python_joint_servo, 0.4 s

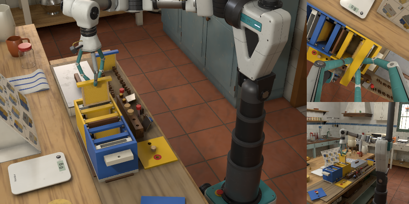R joints 83 49 -68 81 -99 105 -52, 585 -277 282, 0 0 -100, -14 -99 0, 25, tips 0 -21 200, 15 9 200, -16 9 200. Torso joints 424. Base. Camera 1084 1137 1212, -39 -72 -57, -87 48 -2
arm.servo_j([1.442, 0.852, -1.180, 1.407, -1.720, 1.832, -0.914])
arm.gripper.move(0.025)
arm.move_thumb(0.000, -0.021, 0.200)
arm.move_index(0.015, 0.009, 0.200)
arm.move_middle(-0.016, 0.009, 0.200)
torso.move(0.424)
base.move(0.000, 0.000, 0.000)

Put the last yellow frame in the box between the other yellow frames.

arm.servo_j([1.432, 0.808, -1.185, 1.410, -1.725, 1.816, -0.868])
arm.gripper.move(0.010)
arm.move_thumb(0.000, -0.013, 0.198)
arm.move_index(0.013, 0.003, 0.198)
arm.move_middle(-0.015, 0.003, 0.199)
